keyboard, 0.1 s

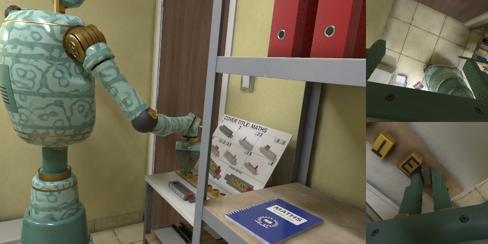R 50 448 1220, -1 100 -1, -100 -1 -2, 15. L -508 15 1670, 35 90 26, 63 -2 -78, 110. Base. Camera 481, 1 19 98, 100 -7 0

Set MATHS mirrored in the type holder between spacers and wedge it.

-
